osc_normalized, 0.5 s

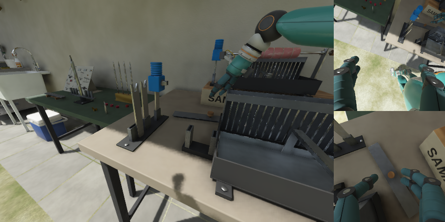R 668 -203 932, 35 35 -87, 71 -71 0, 49, tips 0 -33 145, 12 33 146, -12 33 147. L 290 349 1264, 39 -19 -90, -15 -98 14, 126, tips 0 75 145, 12 -74 147, -12 -74 147. Base. Head 0 24. Camera 200 0 1056, 91 0 -41, 0 -100 0

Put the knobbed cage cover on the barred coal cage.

[0.044, 0.032, -0.315, -0.003, 0.001, -0.016, 0.19, 0.000, 0.000, 0.000, 0.000, 0.000, 0.000, 0.000, 0.000, 0.000, 0.000, 0.000, 0.000, 0.000, 0.000, 0.000, -1.00, 0.000, 0.000, 0.000, 0.000, 0.000, 0.000, 0.000, 0.000, 0.000, 0.000, 0.000, 0.000, 0.000, 0.000]
